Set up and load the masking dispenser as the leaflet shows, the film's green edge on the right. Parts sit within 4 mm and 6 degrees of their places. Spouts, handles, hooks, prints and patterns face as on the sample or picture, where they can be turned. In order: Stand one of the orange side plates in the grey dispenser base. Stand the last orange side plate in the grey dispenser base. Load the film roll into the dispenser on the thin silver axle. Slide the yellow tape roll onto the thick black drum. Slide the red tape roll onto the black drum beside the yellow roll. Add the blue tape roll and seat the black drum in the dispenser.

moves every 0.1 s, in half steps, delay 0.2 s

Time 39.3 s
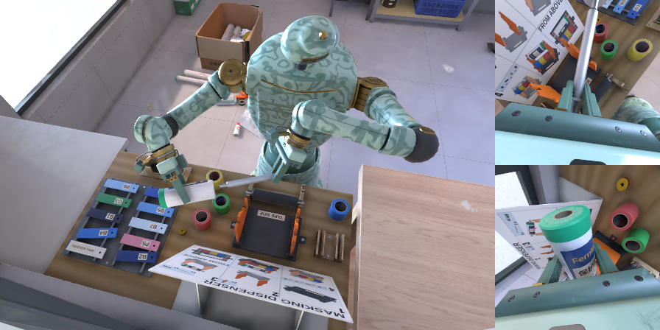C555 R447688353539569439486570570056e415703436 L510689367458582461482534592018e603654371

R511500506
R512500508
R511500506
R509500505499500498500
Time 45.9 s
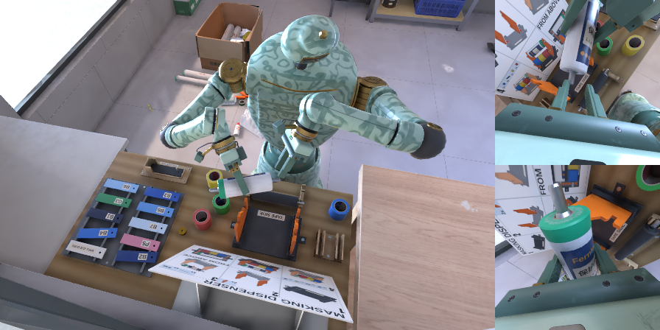C555 R489690358536568436490571570056e424701423 L515685371457584466486531594030e607652372

R543522431492534502500e534464455 L544596499522526501500
R542520434491532500500e537450456 L545598501522526501500
R538518440493530499500e532430461 L542596500522526499522
R527514454494522501500e527432472 L540592501520526500500
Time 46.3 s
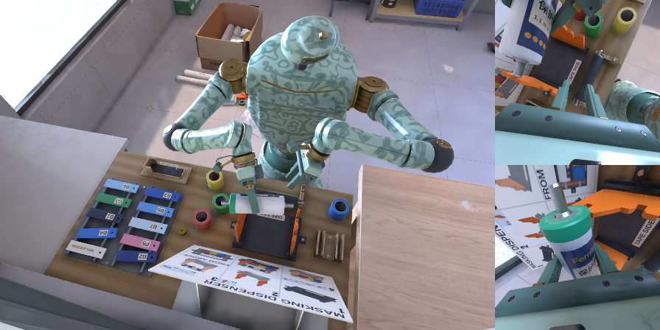C555 R497695344519565426505574567056e430694416 L524703371453587487503517599030e619667372

R517508470496516502500e520450482 L539586499518524501500
R508502488e511474490 L531564501515518500500
Re503490497 L521544501511512499500
L509520500
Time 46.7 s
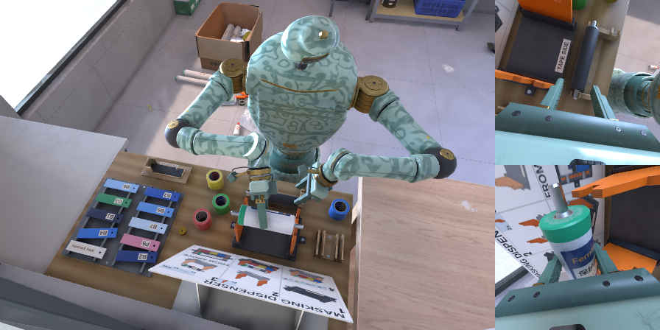C555 R502698335507562422514577562056e435682410 L532722371452587508520503598052e630680375

L503506501
L501498502500500500500
hold
hold
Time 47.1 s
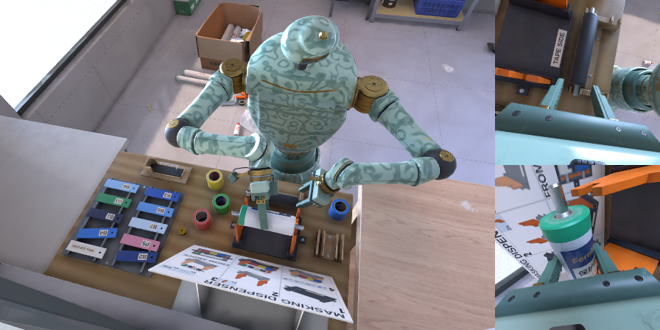C555 R502698335507562422514577563056e436681409 L534726371452587512524499597052e632684376

R501500502499502498500
R500506500
R498514501499500498500e494500505
R498522501e492498506
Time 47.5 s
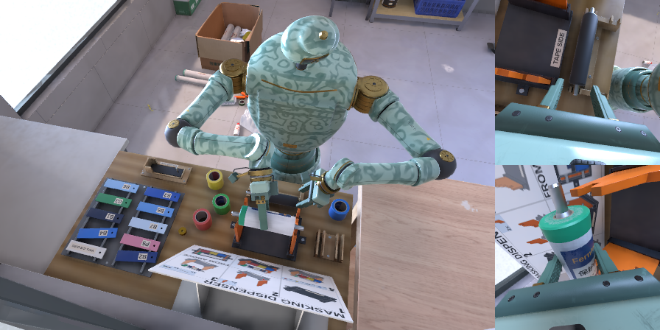C555 R502698335507562422515577562056e436681409 L534726371452587512524499597052e632684376

R499526503e492498506
R502530504e495500503
R501528502e495496503
R499528503e495496503
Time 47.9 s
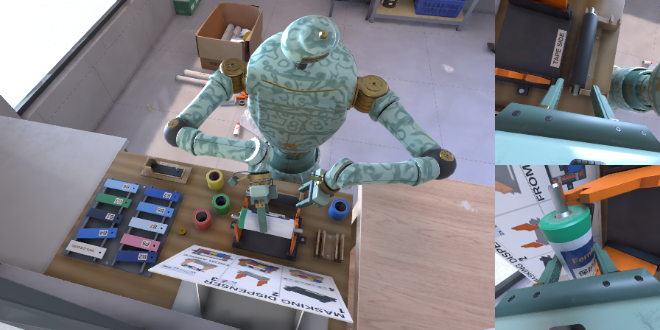C555 R502703335507562422516577562056e435681410 L534726371452587512524499597052e632684376

R499526503e495494503
R500524504e496494502
R501518502e498494501
R501510502e498496501
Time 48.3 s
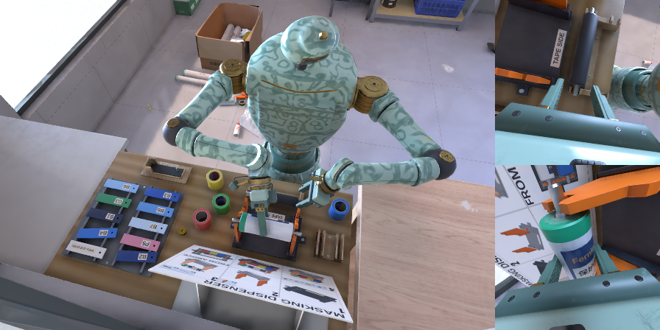C555 R502710335507562422516577562056e434681410 L534726371452587512524499597052e632684376

Re500498500
hold
hold
R501502502500500500514
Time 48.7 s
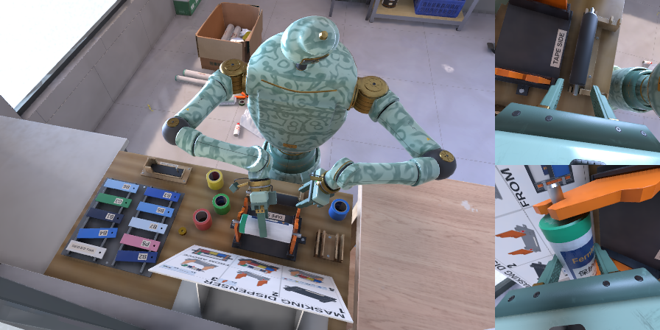C555 R502711335507561421515577562056e434680410 L534726371452587512524499597052e632684376

hold
hold
hold
R499494507
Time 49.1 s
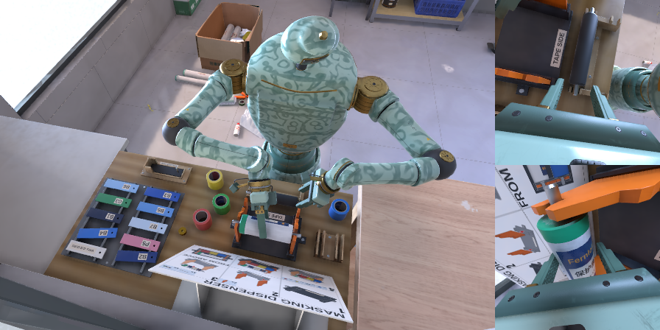C555 R502712335507562421515577562070e434680410 L534726371452587512524499597052e632684376

R499486516
R496474530
R491464548503500501500
R482460561508500507500
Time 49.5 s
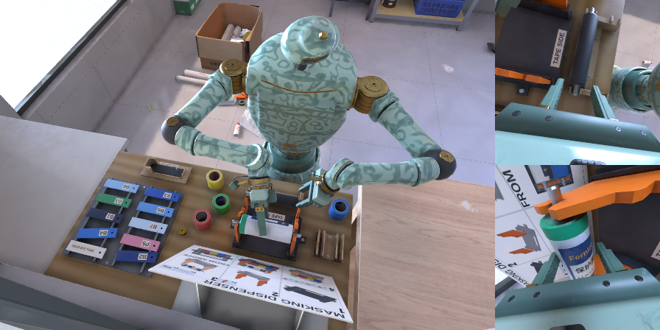C555 R502710337507561421515577562070e433679411 L534726371452587512524499597052e632684376

R471464566515500513500e480440523
R461472569521502517500e479438525
R454478572527502520500
R450488572531500523500
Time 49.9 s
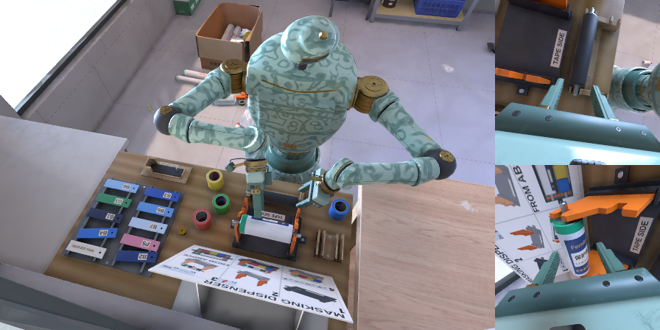C555 R497703349503567426511573567070e429671414 L534726371452587512524499597052e632684376

R448492573531500525500
R447496575531500525500
R447500575531500523500
R446506574531500525510
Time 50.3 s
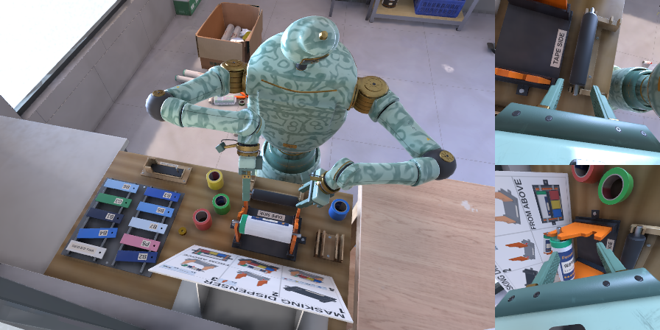C555 R487701364492580441501559580070e425661420 L534726371452587512524499597052e632684376

R447512571531502525500
R452522568531502525500
R458538561531500523500
R462552555531500523500
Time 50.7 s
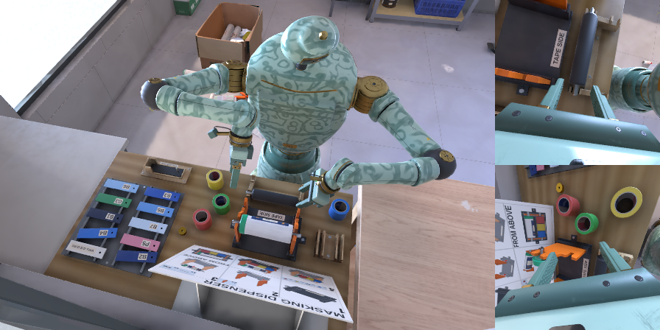C555 R477702379477588459492540591080e422654426 L534726371452587512524499597052e632684376

R463560553531500525500
R465560549531500523500
R467558548528500522500
R473548541524500518500
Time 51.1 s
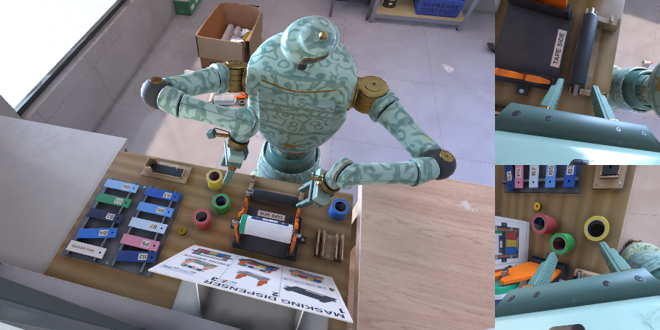C555 R469714390462590479487518598080e422653426 L534726371452587512524499597052e632684376

R480536529517500514500
R488520517510500508500
hold
hold
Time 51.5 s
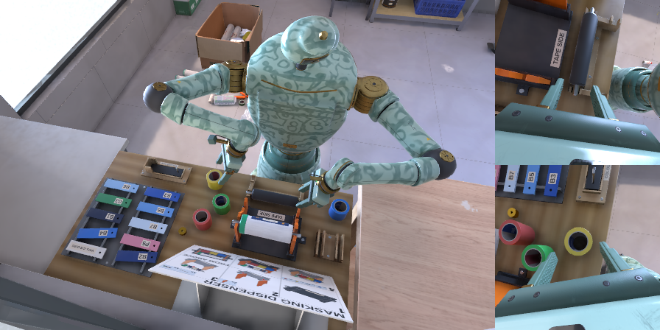C555 R464723397452587492486501599080e424655423 L534726371452587512524499597052e632684376

hold
R499506503 L497504503
R493516503 L494512505
R484532503 L487524506
R477544502 L481532507
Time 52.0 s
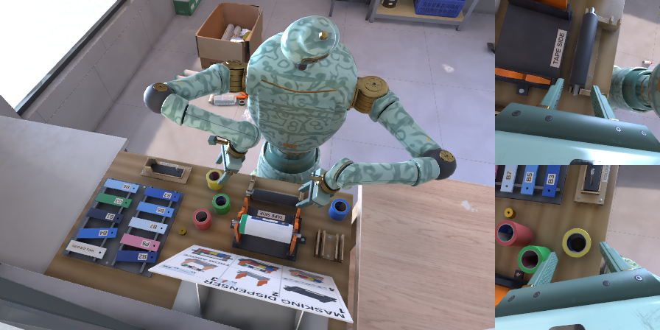C555 R463724398451587493486500599080e424656423 L534727371452587512524499597052e632684376

R474548501 L477536506
R475546498 L478536506
R482532499 L485528505
R489520501 L491516504500500500500
